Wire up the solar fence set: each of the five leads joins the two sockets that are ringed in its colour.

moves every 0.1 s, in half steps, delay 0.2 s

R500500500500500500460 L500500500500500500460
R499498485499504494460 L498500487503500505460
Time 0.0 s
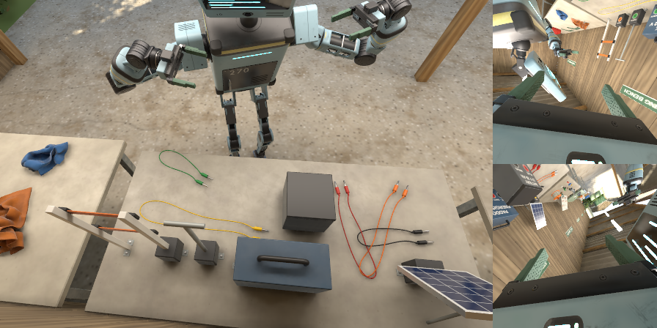C560 R462638423595509471530470591110e363686469 L583630461406514468532499405110e644692512

R496494460498508486460 L496502469510498515460
R491494431495514476460 L493504448517494525460
R487496409492522469460 L493508430523492534460
R481504400490526465467 L494512423524490537468
R476512403490528465500 L498518421523490540500
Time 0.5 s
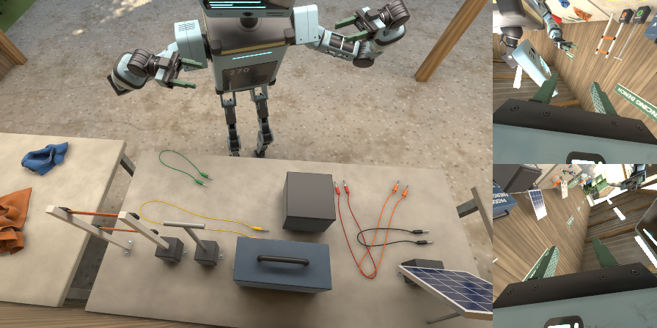C560 R461637412593496463534469589057e363688469 L582631453406504466534512407056e643694510

R470524410491530467500 L500522425523488540500
R469532415491530467500 L501524428524486537500
R467538427493530466500 L503526432526486536500
R464546439495530467500e486466509 L505528436526484536500
R460548453497530466500e495488503 L506528444524484537500
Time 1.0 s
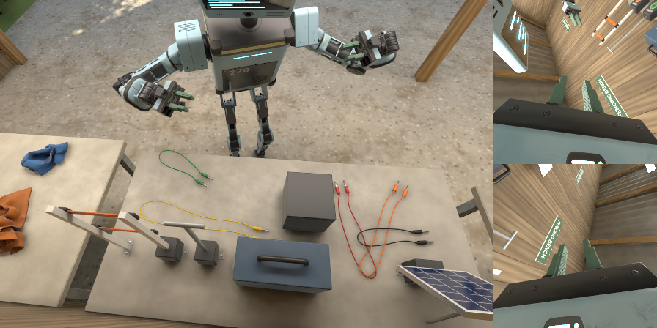C560 R454643387574464443546463581031e366696469 L582637433413480454533545417031e639703509

R456550459503532465500e507520497 L508528447526484536500
R459548466510528466500e513532496 L512528450526484536500
R463544473517524465500 L513526458525484534500
R465538477523520465500 L516524464528484535500
R466536479526516466500 L517522465528484535500
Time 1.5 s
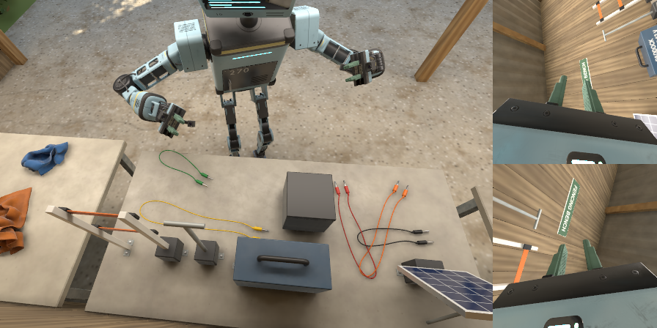C560 R444656375541449425551445566031e366697469 L584644418431465436522573436031e637708512

R470534479528512467500 L517518470527484534500
R473536480531510467500 L517516474527484534500
R477532484532508469500 L519516480528484535500
R481532487532506469500 L521514483528486535500
R481532489532504469500 L523514487530486535500
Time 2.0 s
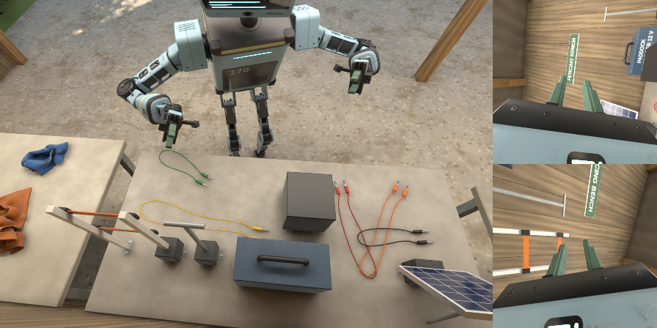C560 R435667369515462409537416541031e368701468 L588650409454465418502592460031e643696520

R484532490535504470500 L523516489532486534500
R487530495535504470500 L523518491531486532500
R490532498535504470500 L523522493531486532500
R491532500532504469500 L521524499533488531500
R493530503532502469500e497480493 L521526501533488531500
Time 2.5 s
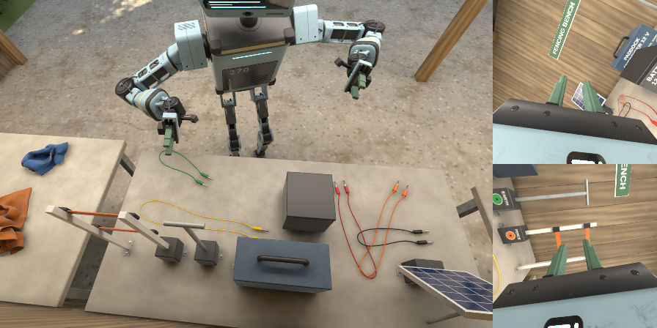C560 R431675367504490401511401510031e368699466 L594654406474479406474596486031e647676524

R494530507535504470500 L518528505533486531500
R494530512535504470500 L519532507535486532500
R496530515535504470500 L519534511536488529500
R498530519535506470500 L517536516535488528500
R500526522533508471500 L516538519535486528500
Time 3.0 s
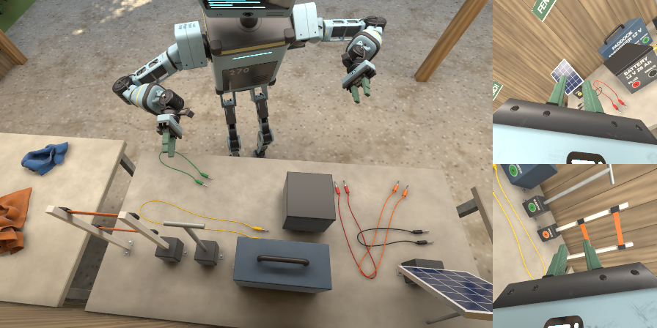C560 R429684369502521402482404479031e367695464 L600662407489505401448585510031e647672526

R499526525534508473500 L517540521537484527500
R498524528535508472500 L517542525537484527500
R499522531535510472500 L515542531537486527500
R499520536536510474500 L514542533538486524500
R499518540534510475500 L515540537538484524500
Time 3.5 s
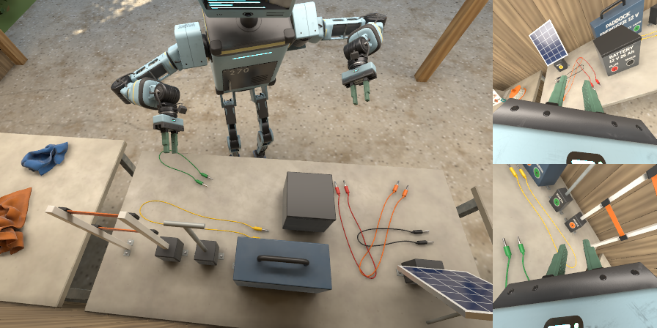C560 R429691376505551414456424453031e367693463 L604674413497537407426562527031e647670528

R498516543535512477500 L513540540538484524500
R499514545537514476500 L513540545539484521500
R498508547538514477500 L512538549541484520500
R498506552539512479500 L512536552540484519500
R495504555538512482500 L509534556540484519500
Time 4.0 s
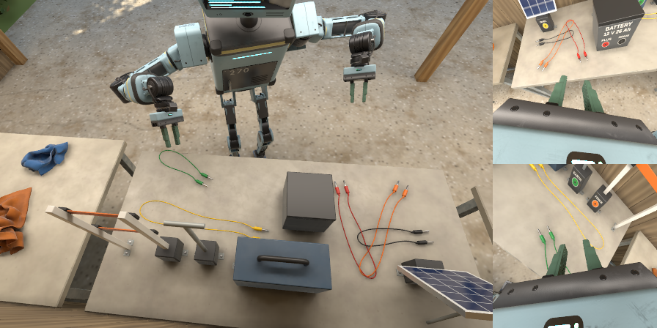C560 R428695386510573432436452439031e367691462 L608684423499565424412536532031e647668530

R493500559538514482500e486466513 L509530560542486518500
R494496556537512485500e479446521 L510524557538488515500
R493494550532510489500e483452519 L509520551533488513500
R494496538524508491500e493472512 L506514539527492509500
R494496525517506494500e496490506 L504508527518496505500
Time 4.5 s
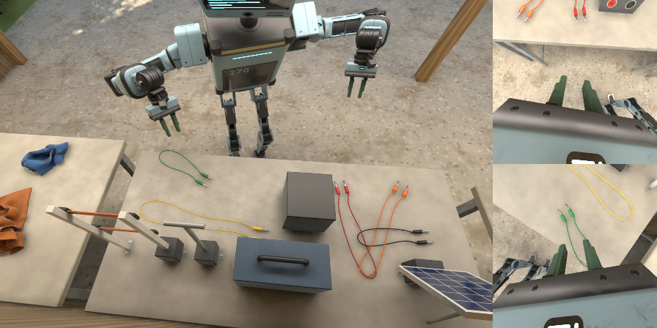C560 R427695403518591462422490438031e364683464 L611692440494589455404507527031e646666531

R495498513510504498500 L502504514510496502500
R499500507 L503504505505498502500
R501500502502500499500
L500500500
hold
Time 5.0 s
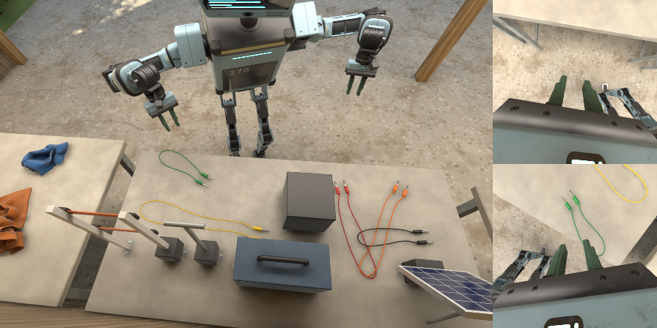C560 R426694408520594472420500441031e363680466 L612694446492594467403500523031e646666532

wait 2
B501501499
B504505496
B508510493
B512515489
B516519485
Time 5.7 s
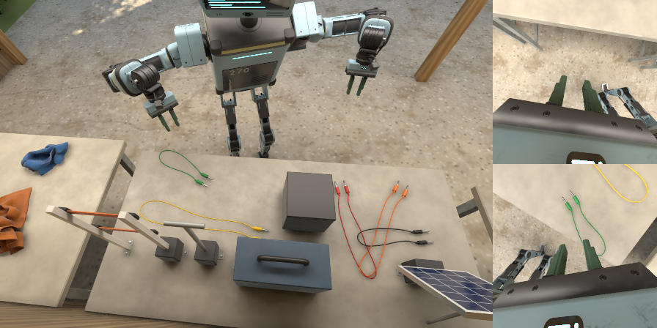C560 R426694408520594472419500441031e363680466 L612694445492594466403500524031e647666530

B519523482
B522527480
B525530477
B527532475
B529534473
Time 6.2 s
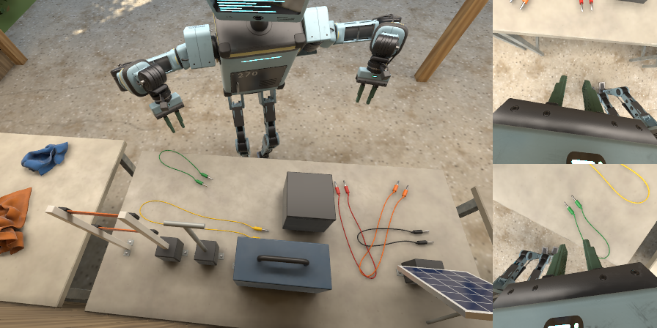C560 R432694405519594471416500446031e373680467 L620694431490594467404500530031e660666515

B530535473
B531536472
B530536472
B529535473
B528533474
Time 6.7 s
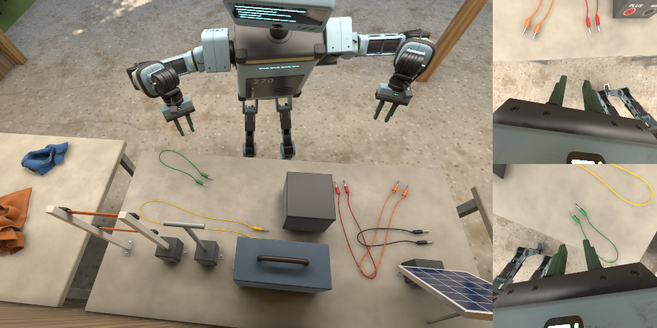C560 R442694400516594469411500455031e389680468 L632694407486594468408500539031e680666486

B527531475
B525529477
B522526480
B518523483
B515518486
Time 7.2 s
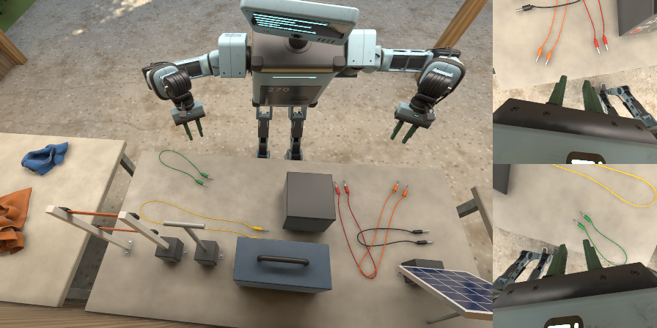C560 R451694394513594468407500464031e405680467 L640694382483594470412500548031e696666456

B511514489
B508509493
B504504497
hold
hold
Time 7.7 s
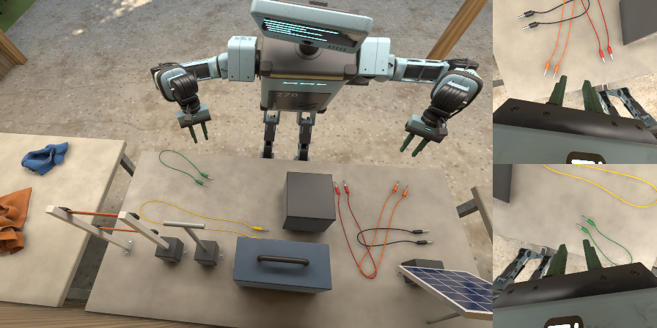C560 R455694391511594468405500468031e413680466 L644694370482594471415500552031e703666441

hold
hold
hold
hold
hold
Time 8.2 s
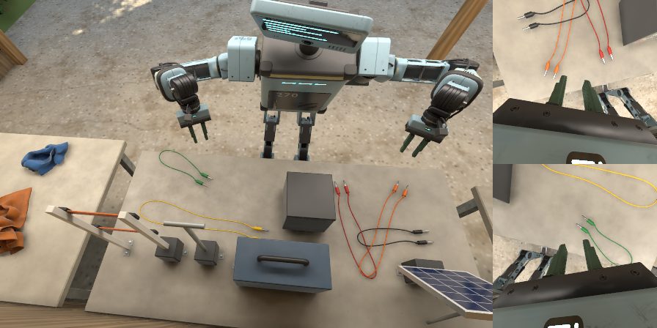C560 R455694391511594467405500468031e413680466 L644694370482594471415500552031e703666441

L505508482500508500500
L512518461500516500500
L517530443500524500500
L523538432499530498500
L523542427499534498500
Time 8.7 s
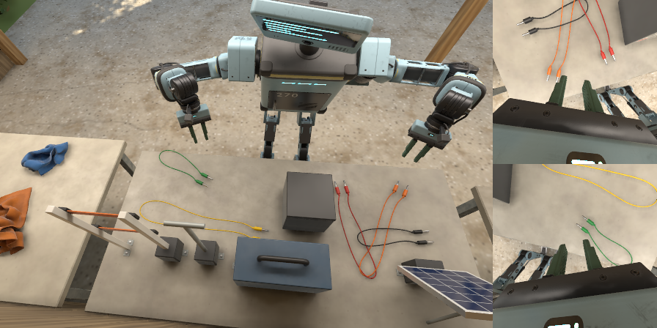C560 R455694391511594467405500468031e413680466 L645697364479594472419500559031e703668438

L523542427499534498500
L523544427500534500500
L523544427500532500500
L523544427497532499500
L523546427497534499500
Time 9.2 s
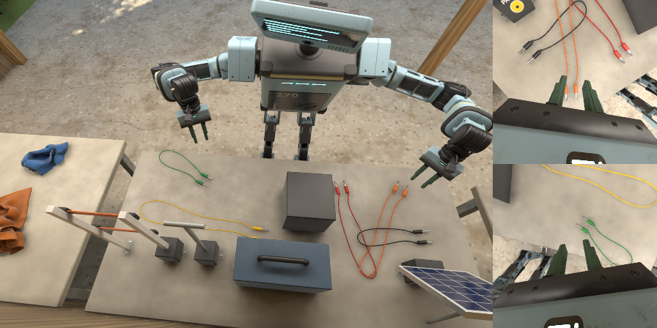C560 R455694391511594467405500468031e413680466 L651709344471594481442499582031e697680424

L523546427499534498500
L523546427499532498500
L522548430499532498500
L522550434497532499500
L519548442496528497500
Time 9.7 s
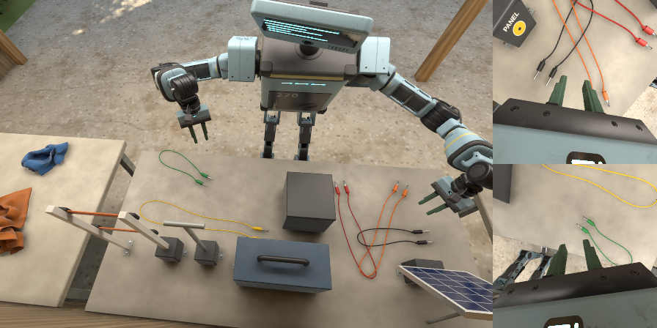C560 R455694391511594467405500468031e413680466 L657720326467594490468499595031e685688406

L514542456498522496500
L509530472499516498500
L506522484497512499500
L504512494
L502506499
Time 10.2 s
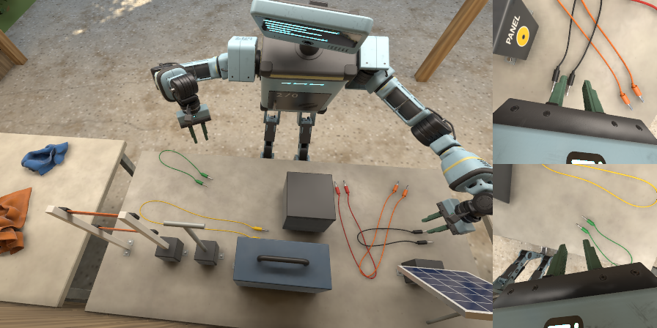C560 R455694391511594467405500468031e413680466 L661733313465594498493499600031e670687390

L502500499
hold
hold
hold
L500522500502502499500
L502544499502506499500
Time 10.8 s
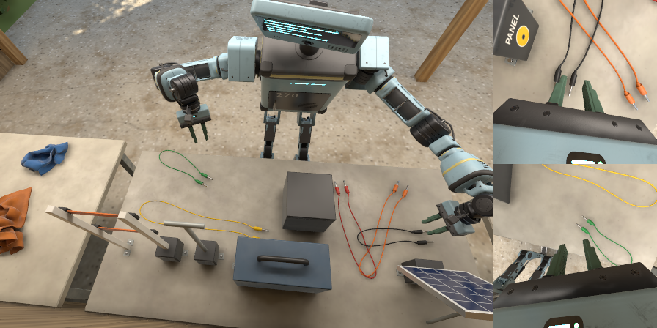C560 R455694391511594467405500468031e413680466 L661734312466594498495500600031e668687389

L500556500500506500500
L500556500500504500500
L502546499
L499532498
L500516500
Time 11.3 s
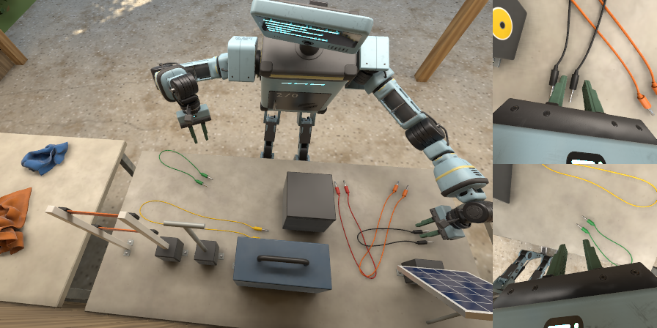C560 R455694391511594467405500468031e413680466 L662746312466594500499499600031e665690388

L500506500
hold
hold
L500502500500500500469
hold
hold
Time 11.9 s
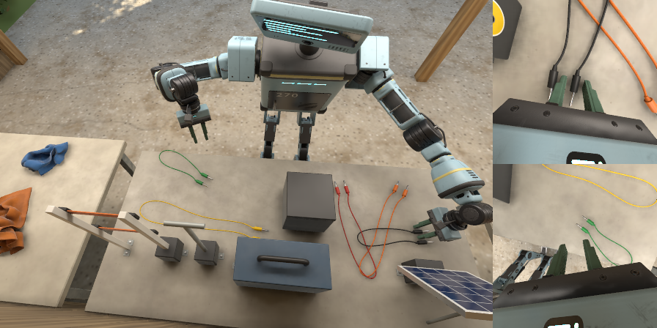C560 R455694391511594467405500468031e413680466 L662749312466594500499499600031e663690387

hold
hold
L500492500
L500480500
L498460505500498500500
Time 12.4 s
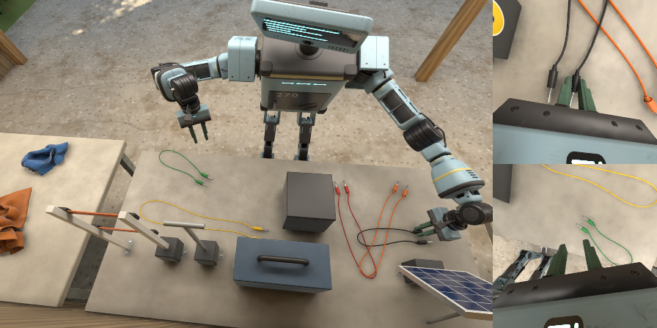C560 R455694391511594467405500468031e413680466 L662749312466594500499499600013e663690387

L497446512500494500500e543492526
L494446525498486501500
L489450538499480503500
L487454546501476502500
L484462554501470502500
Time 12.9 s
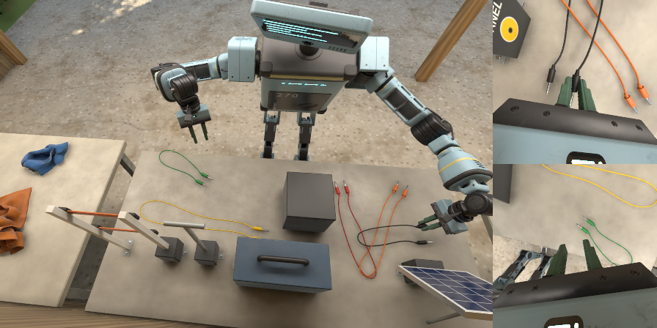C560 R455694391511594467405500468031e413680466 L661737316466594497491500600013e672690393

L478472561501466502500
L473480564501466502500
L469484561501466502500
L464488559501466502500
L461492558501466502500
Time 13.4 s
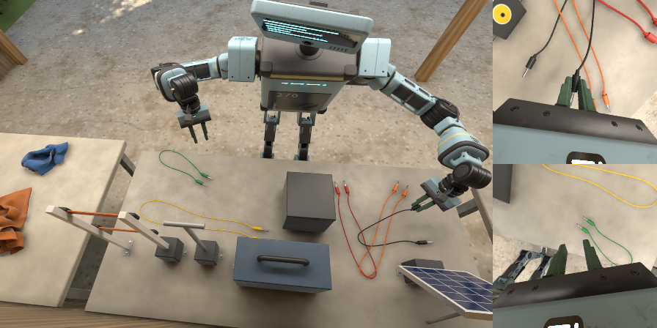C560 R455694391511594467405500468031e413680466 L655729332469594487462500593013e689691412

L460494557501464502500
L460496555501464502500
L459496553501466502500
L456498552501466502500
L454504548501466502500
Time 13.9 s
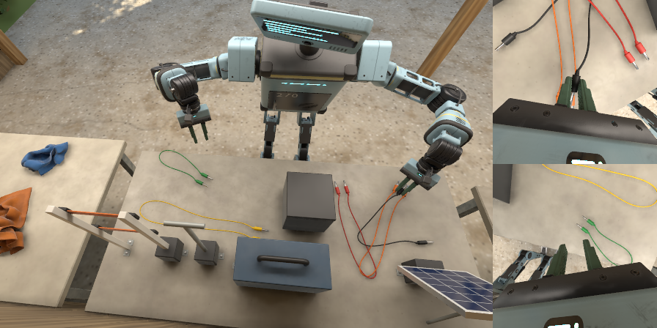C560 R455694391511594467405500468031e413680466 L644727348475594477434500575013e697685425

L452510547500464500500
L449514546502464499500
L448520545503466501500
L445526542501466502500
L443530538500466500500
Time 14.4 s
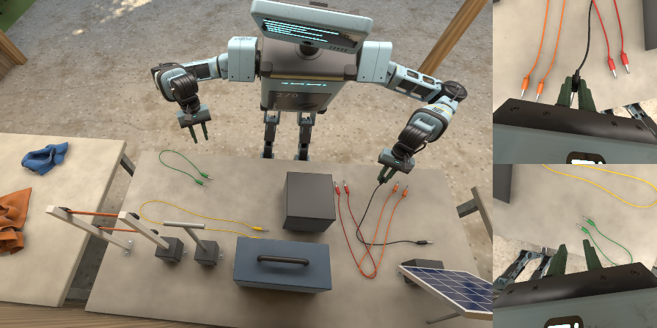C560 R455694391511594467405500468031e413680466 L631729361484594470413500549013e699684428

L441540535502464499500e465558459
L443548529500466500500
L457554521500476500500
L474556515500486500500
L488546508500492500500
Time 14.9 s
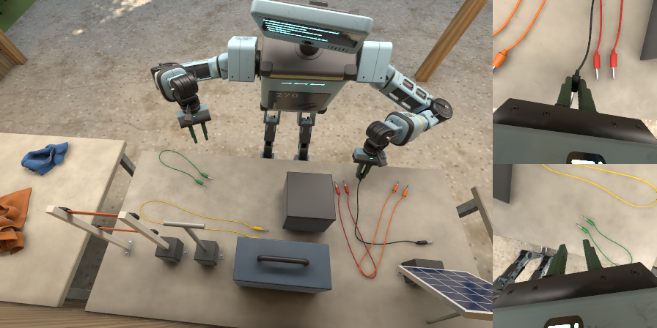C560 R455694391511594467405500468031e413680466 L617738370493594466402500522013e691698420

L496532502
L500518500
L502510499
hold
hold
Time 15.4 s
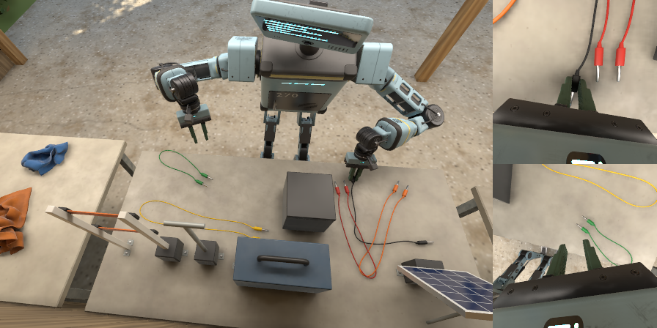C560 R455694391511594467405500468031e413680466 L613748372495594466401500514013e687705419

L504498500500486500500
L509492500500472500500
L511494499500466500500
L508502498500468500500
L504506500500480500500
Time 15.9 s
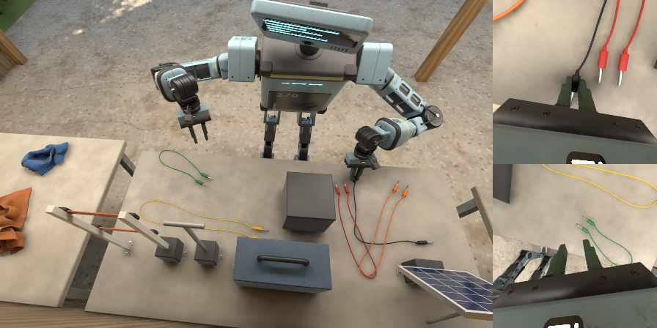C560 R455694391511594467405500468031e413680466 L614747372500594465400500501013e686706419

hold
hold
L500498500
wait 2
L500500500500500500517
hold
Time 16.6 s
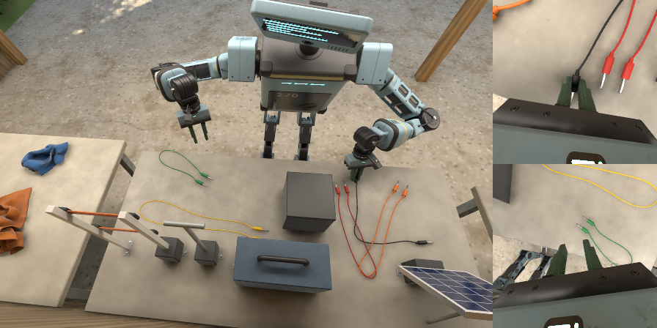C560 R455694391511594467405500468031e413680466 L615748372504594466401500489013e684708418

hold
hold
L500496500
L499476507
L494454512
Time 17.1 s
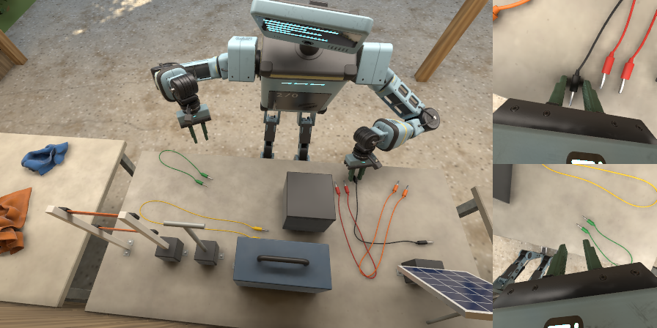C560 R455694391511594467405500468031e413680466 L615748372504594466401500489030e684708418

L472442489502502499500e474494455
L453442458502506499500e456484426
L449454444500506500500e457470423
L455472448500504500500e460476439
L469490462e469492464
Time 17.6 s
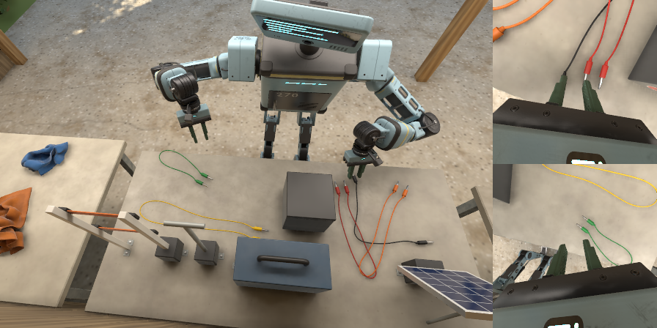C560 R455694391511594467405500468031e413680466 L609735367503594466400500491030e679706409

L480504476501502502500
L490508489
L498504496500502500500
hold
hold
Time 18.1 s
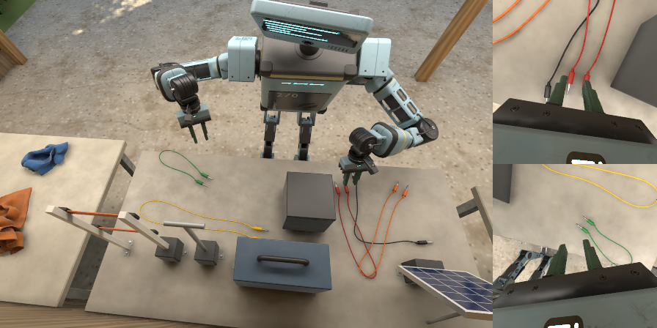C560 R455694391511594467405500468031e413680466 L602734360502594466400500493030e672703400

L504522498
L506544495500502500500
L508556494
L506556495500502500500
L502546499
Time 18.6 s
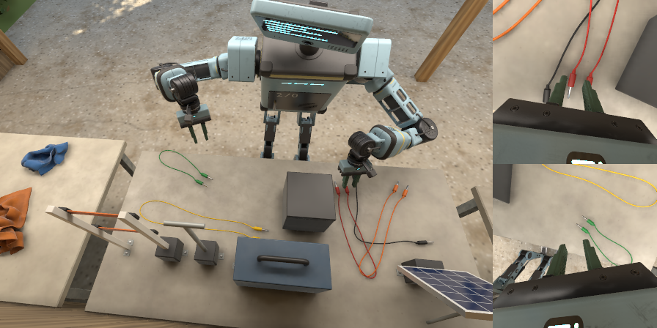C560 R455694391511594467405500468031e413680466 L603740359502594466400500495030e673705401

L500530500
L500514500
L500506500
hold
hold
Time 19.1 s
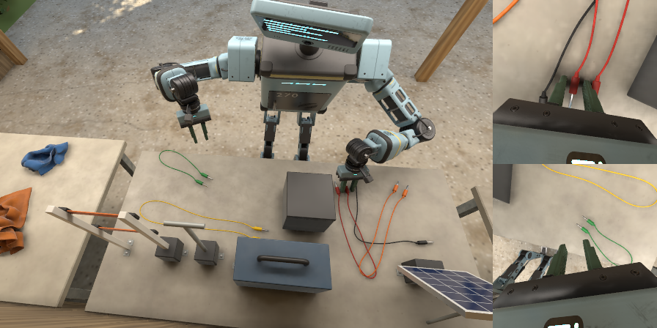C560 R455694391511594467405500468031e413680466 L604748359502594466400500495030e674708405

L500506500500500500469
hold
hold
hold
L500500500
L500490500
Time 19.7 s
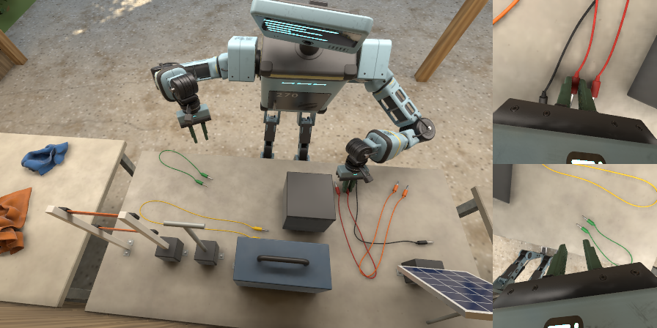C560 R455694391511594467405500468031e413680466 L604748359502594466400500495013e674708405

L500472500
L502452499
L511434495500502500500
L526420490500504500500e521454492
L549430486500504500500
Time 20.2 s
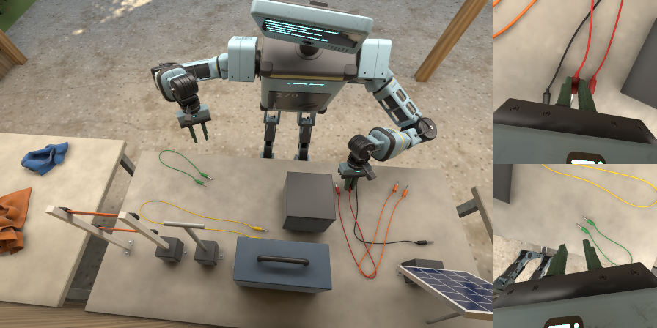C560 R455694391511594467405500468031e413680466 L604741359502594466400500496013e674706403

L573464485500506500500
L580506491500506500500
L572542497500506500500
L547564500
L520570504500502500500
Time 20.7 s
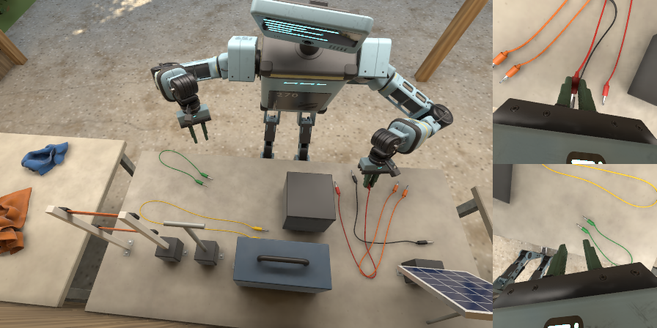C560 R455694391511594467405500468031e413680466 L620732356500594466400500501013e685696410

L504560503
L501544502
L501528502
L500516500
hold
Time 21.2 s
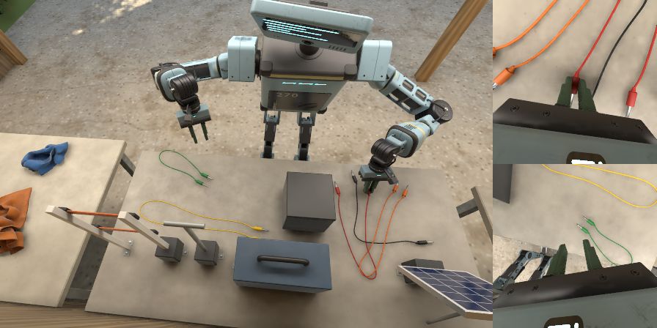C560 R455694391511594467405500468031e413680466 L625747356499594466400500502013e689698417

L500502500
hold
hold
L500502500500500500518
hold
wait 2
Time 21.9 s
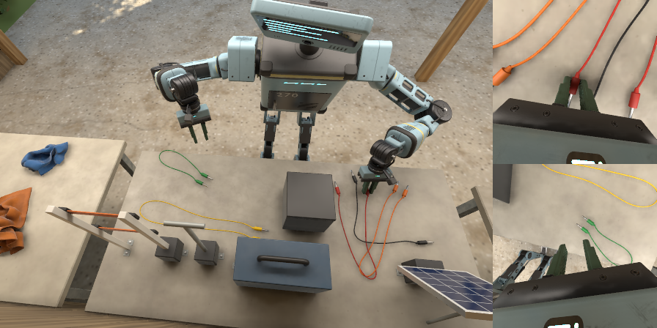C560 R455694391511594467405500468031e413680466 L624748356499594466400500503026e689698418

L502490504
L502470510
L492450526500496500500
L475442545500490500500
L465446552500486500500e490496478
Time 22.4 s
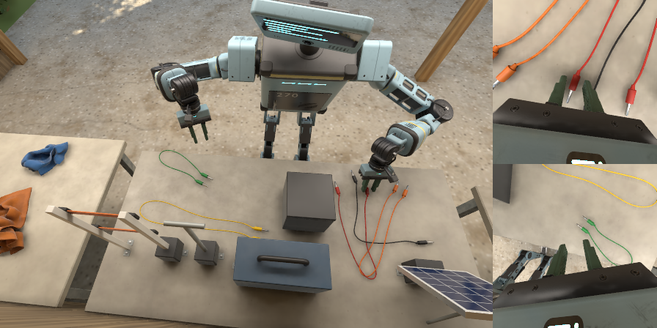C560 R455694391511594467405500468031e413680466 L625744358500594466400500502031e690697418

L462460551500486500500
L469478541500488500500
L478496528500492500500
L489504514500494500500
L495506504
